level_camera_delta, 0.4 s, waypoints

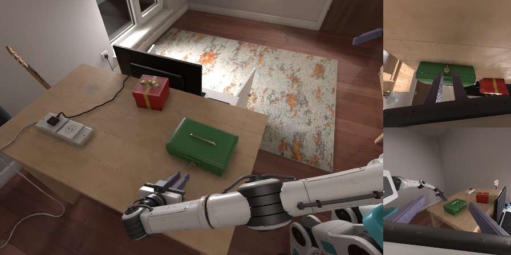R 597 391 657, -93 7 -36, -33 29 90, 128. L -51 688 342, 36 56 74, -93 20 31, 24. Camera 766, -2 77 63, 100 3 0

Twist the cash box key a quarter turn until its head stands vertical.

done
